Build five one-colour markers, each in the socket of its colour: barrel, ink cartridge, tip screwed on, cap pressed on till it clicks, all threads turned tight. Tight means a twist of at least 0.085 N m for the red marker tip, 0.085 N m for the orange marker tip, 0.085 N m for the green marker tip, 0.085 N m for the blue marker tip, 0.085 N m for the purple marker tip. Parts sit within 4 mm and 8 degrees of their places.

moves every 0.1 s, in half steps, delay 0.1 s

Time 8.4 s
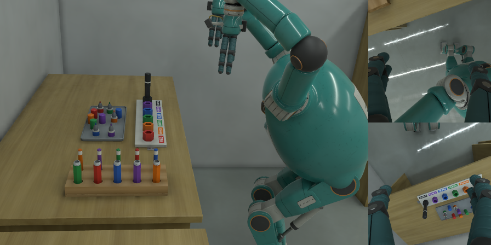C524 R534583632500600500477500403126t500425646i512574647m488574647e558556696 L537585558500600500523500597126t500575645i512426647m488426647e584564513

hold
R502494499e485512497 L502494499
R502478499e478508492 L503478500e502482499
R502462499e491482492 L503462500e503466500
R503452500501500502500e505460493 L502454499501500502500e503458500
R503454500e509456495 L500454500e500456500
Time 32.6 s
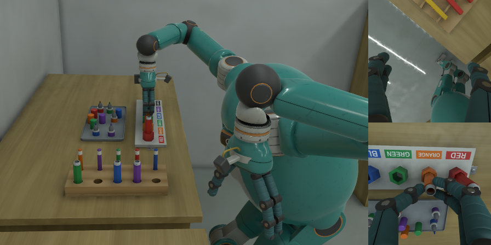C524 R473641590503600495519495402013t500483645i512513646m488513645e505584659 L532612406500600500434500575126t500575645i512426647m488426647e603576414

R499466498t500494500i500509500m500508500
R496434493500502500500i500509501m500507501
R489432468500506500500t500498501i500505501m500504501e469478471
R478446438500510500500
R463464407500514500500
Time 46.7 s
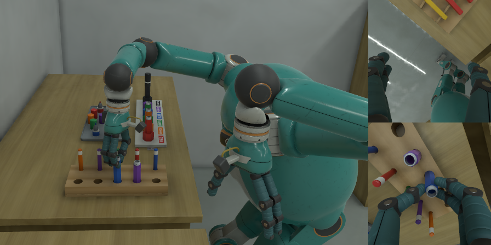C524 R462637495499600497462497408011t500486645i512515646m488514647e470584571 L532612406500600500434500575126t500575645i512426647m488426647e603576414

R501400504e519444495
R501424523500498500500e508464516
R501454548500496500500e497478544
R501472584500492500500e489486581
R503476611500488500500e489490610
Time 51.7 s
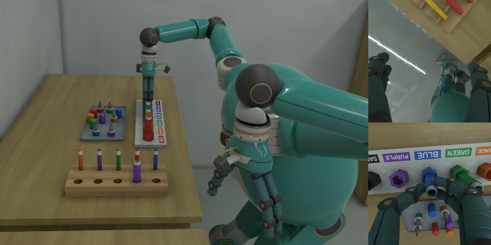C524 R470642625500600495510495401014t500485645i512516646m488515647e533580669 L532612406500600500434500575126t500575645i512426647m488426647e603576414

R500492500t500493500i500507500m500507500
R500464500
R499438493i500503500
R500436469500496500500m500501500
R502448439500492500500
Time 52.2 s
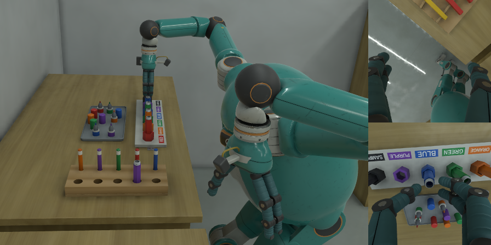C524 R470633624500600495510495401028t500477645i512523646m488522647e533580669 L532611406500600500434500575126t500575645i512426647m488426647e603576414

R504464407500488500500
R503478384500486500500
R504490373500484500500
R505496370500484500500e388502445
R503500368500484500500e388494429
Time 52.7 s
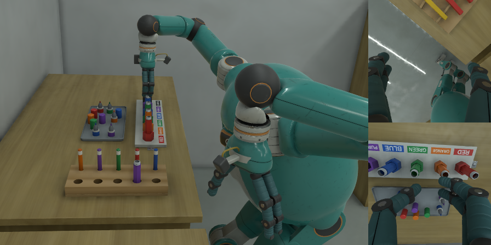C524 R471626595500600495523495403028t500477645i512523646m488522647e512581663 L532611406500600500434500575126t500575645i512426647m488426647e603576414

R505504370500484500500
R505508370500484500500
R505510370500484500500
R505510370500484500500e418498386
R506510371498484501500e435492385
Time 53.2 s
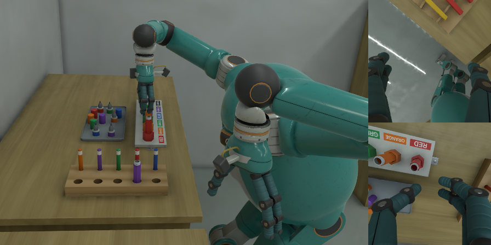C524 R473628560501600497537497407028t500477645i512523646m488522647e483581638 L532612406501600500434500575126t500575645i512426647m488426647e603576414

R506512371498484501500
R505512370500484500500
R505512370500484500500
R504512373498484501500e481502376
R504510373498484501500e494498376
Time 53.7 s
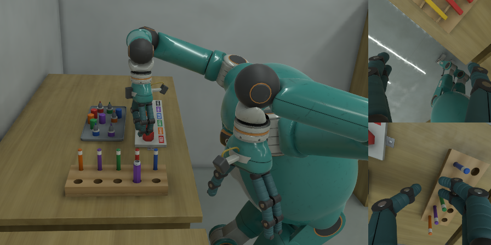C524 R474631525502600498550497414028t500477645i512523646m488522647e469581604 L532612406501600500434500575126t500575645i512426647m488426647e603576414

R504510375498484501500e504500375
R504508394498486501500
R503508418498488501500
R502504455
hold
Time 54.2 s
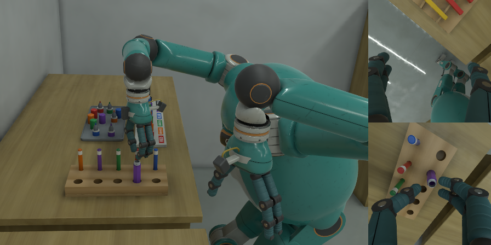C524 R476633497502600498561497421028t500477645i512523646m488522647e470582574 L532612406500600500434500575126t500575645i512426647m488426647e603575414

hold
hold
hold
hold
R498510501
R498520501502500499500
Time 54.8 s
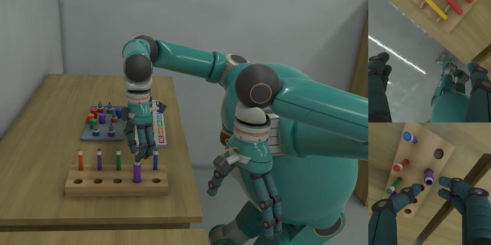C524 R476633496501600497561497421028t500477645i512523646m488522647e470582572 L532612406500600500434500575126t500575645i512426647m488426647e603576414

R497530500
R499536498
R500534500
R500526503t500504500i500497500m500496500
R498516501t500505500i500496500m500495500
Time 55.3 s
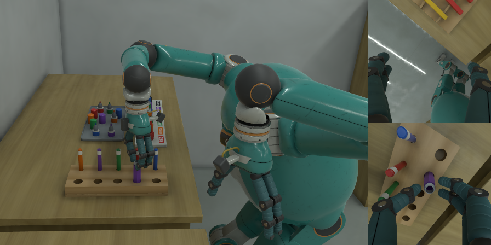C524 R475642496502600498561497421028t500477645i512523646m488522647e469587572 L532612406500600500434500575126t500575645i512426647m488426647e603576414

Rt500505500m500495500
Rt500505500i500496500m500495500
R502500499t500505500i500496500m500495500
Rt500505500m500495500
R500500500t500499500i500496501m500500499
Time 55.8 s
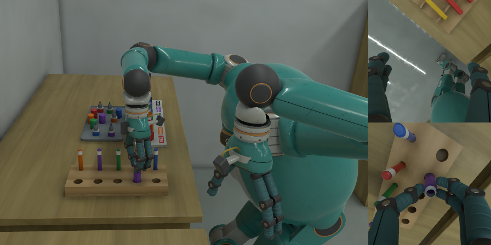C524 R475643496502600498561497421016t500484646i512517646m488516647e469588572 L532612406500600500434500575126t500575645i512426647m488426647e603576414

Rt500503499i500499500m500498499
Rt500508497i500495498m500494498
Rt500513495i500493497m500491497
Rt500509496i500494498m500493498
Rt500509497i500494498m500493498
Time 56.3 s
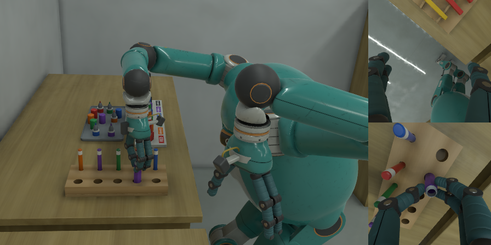C524 R475643496502600498561497421011t500486645i512516646m488514646e469588572 L532612406500600500434500575126t500575645i512426647m488426647e603576414

Rt500508497m500492498
R500494500
R500460500
R500422500e511452501
R500400503
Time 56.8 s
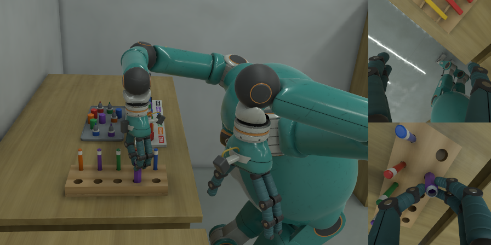C524 R475640496502600498561497421011t500486645i512516646m488514647e469586572 L532612406500600500434500575126t500575645i512426647m488426647e603576414

R502398512500504500500
R499416540500512500500
R494440572500522500500
R493460602499530498500e494478598
R494470619499536498500e500480617
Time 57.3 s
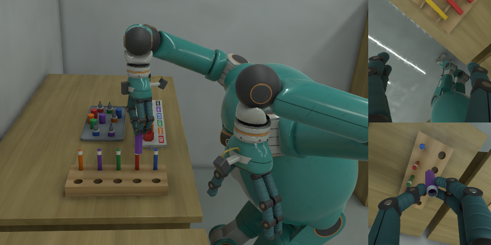C524 R475617505501600497554497416011t500486645i512516646m488514647e471574580 L532612406500600500434500575126t500575645i512426647m488426647e603576414

R493478627500538497500i500493498m500493497e507488623
R493484627502538499500t500510496i500492497m500492497e517494625
R491488628502540499500t500511495i500491497m500491496e527500625
R493488630499540498500t500512495e539502623
R493492630499538498500i500490496m500490496e549506620
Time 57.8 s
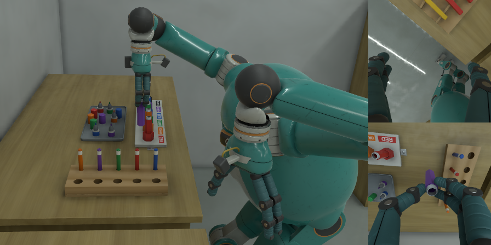C524 R472611539501600496520496402010t500487645i512515646m488513646e475571614 L532612406500600500434500575126t500575645i512426647m488426647e603576414

R491494628502538499500e560506614
R491496628502540499500
R493496630500540500500
R494498632500540500500t500510496i500492497m500492497
R493502630502538499500t500508497i500494498m500494498
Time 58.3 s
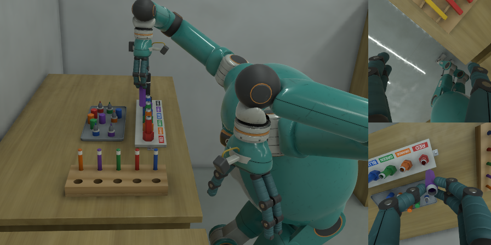C524 R470609578499600495480495402010t500487645i512515646m488513646e497575650 L532612406500600500434500575126t500575645i512426647m488426647e603576414

R493504630502538499500
R493506627500540500500t500509497i500493498m500493498
R493512630500540500500t500508497m500494498
R493518630500538500500t500509497m500493498
R493524627500538500500t500508497
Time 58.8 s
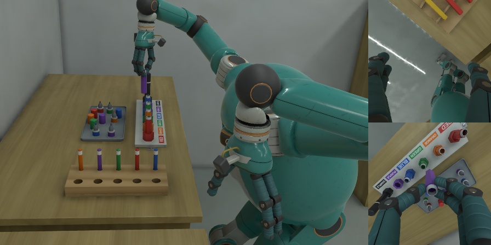C524 R468611609498600495449494414010t500487645i512515646m488513647e517579664 L532612406500600500434500575126t500575645i512426647m488426647e603576414

R492534623501538502500t500509496i500492497m500492497
R494552616501536502500t500511496i500491497e564508515
R494566600500530500500t500509496i500492497
R496574571500520500500t500511496i500491497
R499572540503512500500t500512495i500490496m500491496
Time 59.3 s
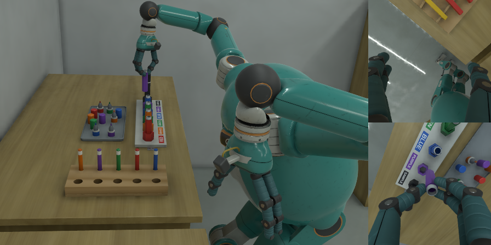C524 R465624644496600495422494438010t500487645i512515646m488513647e538581670 L532611406500600500434500575126t500575645i512426647m488426647e603576414

R500544516
R500514503t500510496i500491497m500492497
Rt500508497i500493498m500493498
Rm500494498
R500500497
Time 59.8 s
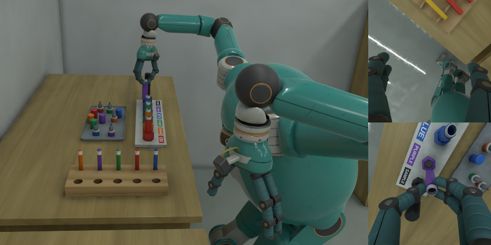C524 R465632647496600496420494440010t500487645i512515646m488513647e540581670 L532612406500600500434500575126t500575645i512426647m488426647e603576414

R507498486503498500500i500493497
R515494477504498499500
R515498477504498499500
R512504483503498500500
R506508492
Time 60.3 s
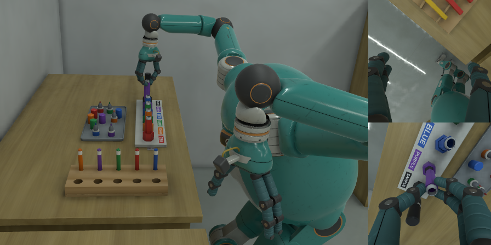C524 R468632643496600499421496439010t500487645i512515646m488513647e540581670 L532612406500600500434500575126t500575645i512426647m488426647e603576414

R502510499
R500514500
R500516500
R500520500
R500522500
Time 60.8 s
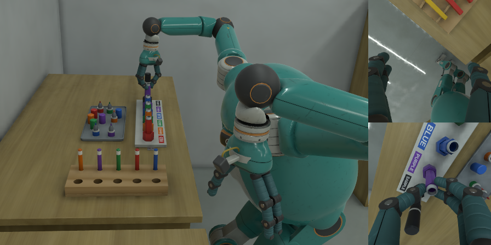C524 R469636642496600499421496439010t500487645i512515646m488513647e541580670 L532612406500600500434500575126t500575645i512426647m488426647e603576414

R500524500
R500522500
R500516500
R499512498
hold
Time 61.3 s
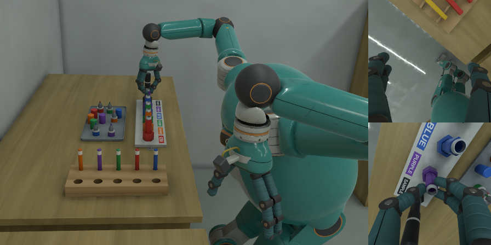C524 R468641642496600499421496439010t500487645i512515646m488513647e541580670 L532612406500600500434500575126t500575645i512426647m488426647e603576414

hold
Rt500509496i500492497m500493497
Rt500508497i500493498m500494498
Rt500506497i500495498m500495498
R500502500t500502499i500498499m500498499
Rt500499500i500501500m500501500
Rt500498500i500502500m500502500
R500500500t500497500i500504500m500504500
Rt500496500i500505500m500505500
R500494500t500492500i500508500m500509500
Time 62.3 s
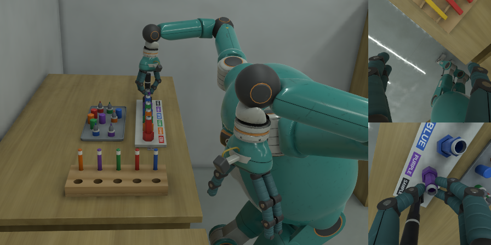C524 R468642642496600499421496439016t500484645i512518646m488516646e541580670 L532612406500600500434500575126t500575645i512426647m488426647e603576414

R500470497500498500500i500506500m500507500
R500448490500496500500t500496500i500501500m500504500
R501450463500492500500m500501500
R501462432500486500500t500504500i500497500m500496500
R503474402500478500500i500496500
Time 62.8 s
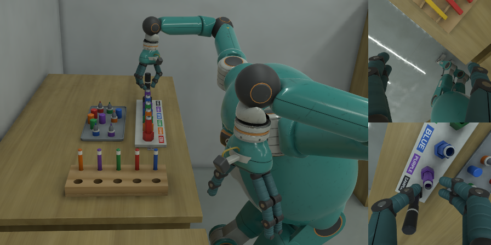C524 R469632636496600499424496435028t500477645i512523646m488523646e537580669 L532611406500600500434500575126t500575645i512426647m488426647e603576414

R502482382499472498500m500496500
R502490372499470498500i500500501m500499500
R503498371498470501500t500505498i500497499m500497499
R503500371498472501500t500501500i500500501m500499500e402496462
R503502371497472500500t500504499i500497499m500497499
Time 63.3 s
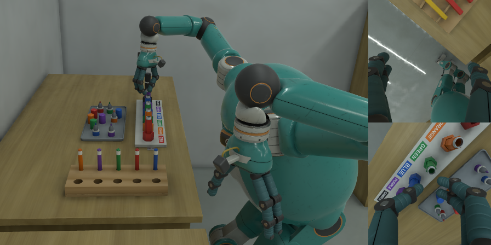C524 R470629604496600498443496418019t500483645i512519646m488518646e514580663 L532612406500600500434500575126t500575645i512426647m488426647e603576414

R502502369499470498500t500498501i500499501m500500501
R503506371499470498500i500499500
R502506372498472501500e401494413
R503508374498472501500e410492403
R503506371497470500500e417498395
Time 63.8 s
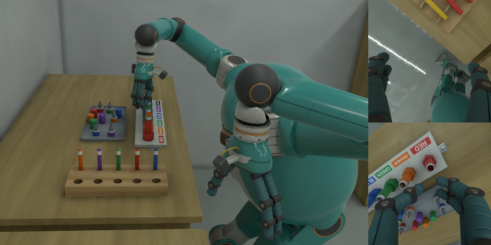C524 R471630569497600497468496405019t500482645i512518647m488518647e486579641 L532611406500600500434500575126t500575645i512426647m488426647e603576414

R503506371497470500500e427500389
R503506371497470500500e439498382
R504508373498472501500e451500380
R503508374498472501500e463502375
R503506377499472498500
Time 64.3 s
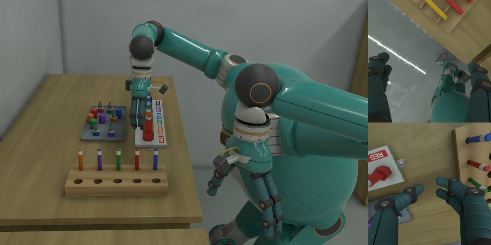C524 R472632537499600495492495400019t500481645i512518647m488518647e472578615 L532611406501600500434500575126t500575645i512426647m488426647e603576414

R502506395497476500500
R504504419498480501500
R503502456
hold
hold
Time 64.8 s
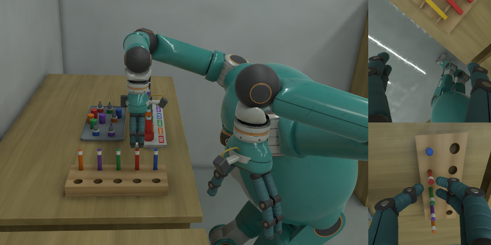C524 R473633512500600495512495401019t500481645i512518647m488518647e468580590 L532612406500600500434500575126t500575645i512426647m488426647e603576414

hold
hold
hold
R501510502500498500500
R504520502
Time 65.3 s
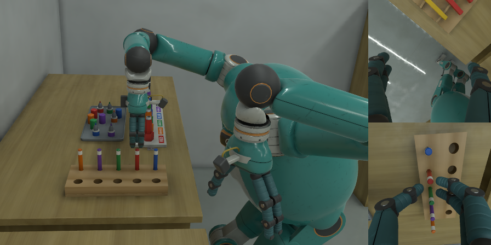C524 R473633513500600495512495401019t500481645i512518647m488518647e468580590 L532612406500600500434500575126t500575645i512426647m488426647e603576414

R503524500
R500524500t500504500i500496500m500495500
R500518500t500505500i500495500m500494500
R500510500t500505500m500494500
Rt500505500i500495500m500494499
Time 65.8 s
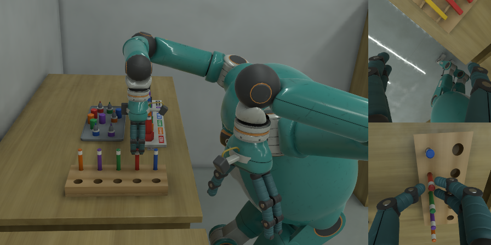C524 R473639513500600495512495401012t500485645i512515647m488514647e467583591 L532612406500600500434500575126t500575645i512426647m488426647e603576414

Rt500505500i500495500m500494500
Rt500505500i500495500m500494500
Rt500505500i500495500m500495500
Rt500501499i500499499m500499499
Rt500504498i500497498m500497498
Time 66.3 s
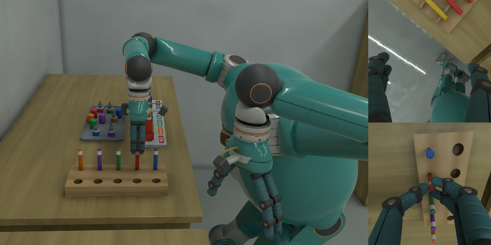C524 R473639513500600495512495401001t500490646i512510647m488507647e467584591 L532612406500600500434500575126t500575645i512426647m488426647e603576414

hold
Rt500505498i500496499
hold
hold
R500468500
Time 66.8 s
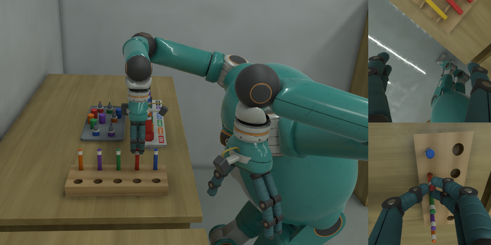C524 R473639513500600495512495401000t500491645i512510647m488507646e467584591 L532612406500600500434500575126t500575645i512426647m488426647e603576414

R501438502e510464502
R501438507e510462510
R499454521
R496464552500498500500
R496468583500496500500
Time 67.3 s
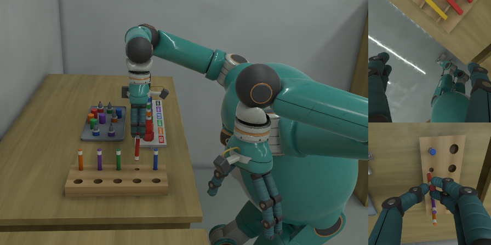C524 R473626516500600495513495401000t500491645i512510647m488507646e469577593 L532612406500600500434500575126t500575645i512426647m488426647e603575414

R494470606500496500500
R494474616502496499500e526494608
R494476619503494500500e534496609
R494476619503494500500i500495498e543498607
R495476617503496500500e551500603
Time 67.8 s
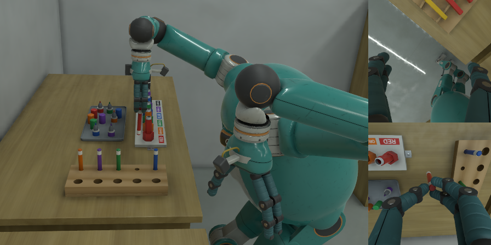C524 R471619546500600495517495402000t500491645i512510647m488507646e475576619 L532611406500600500434500575126t500575645i512426647m488426647e603576414

R496478615503496500500e556502594
R496480596502496499500
R497486572502496499500
R496492539t500503499i500496498m500499500
hold
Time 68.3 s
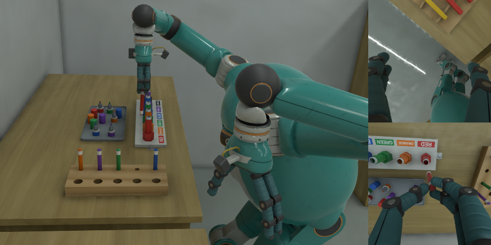C524 R470614571500600495521496402000t500491645i512510647m488507646e488576643 L532611406500600500434500575126t500575645i512426647m488426647e603576414

R500500500
hold
R503500500t500503499
R514500504499500498500
R525502508497500497500
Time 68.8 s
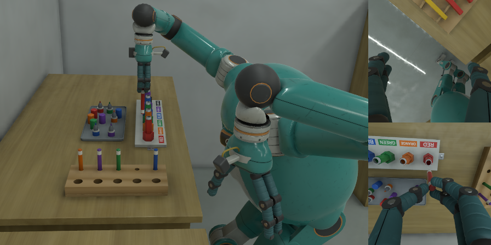C524 R471614572500600496521496402001t500491645i512510646m488507647e489576644 L532612406500600500434500575126t500575645i512426647m488426647e603576414

R525506508495500497500
R517508505
R510510502499500498500
R503512500
R500516500
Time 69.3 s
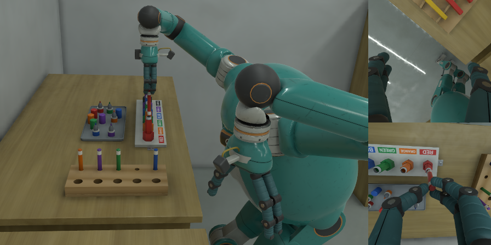C524 R475616573502600493521493402001t500491645i512510646m488507647e492577647 L532612406500600500434500575126t500575645i512426647m488426647e603576414

R500518500
R500512500
hold
hold
R500512500
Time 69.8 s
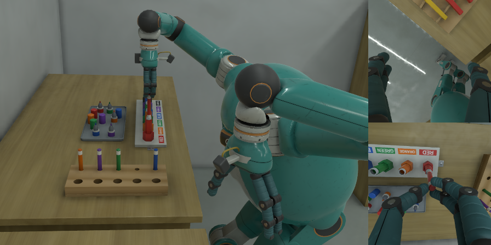C524 R475618573502600493521493402001t500491645i512510646m488507647e492578648 L532612406500600500434500575126t500575645i512426647m488426647e603576414

R500528500
R500544500
R500552500
R500552500e502512506
R500546500e504508507
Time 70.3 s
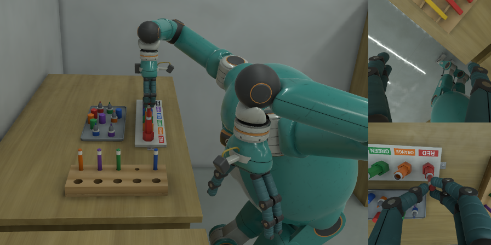C524 R475628573502600493521493402001t500491645i512510646m488507647e492581649 L532612406500600500434500575126t500575645i512426647m488426647e603576414

R500534500
R500524500t500502499i500498499m500499500
R500514500t500501500i500499500m500499500
Rt500499500i500501500m500501500
Rt500498500i500502500m500502500
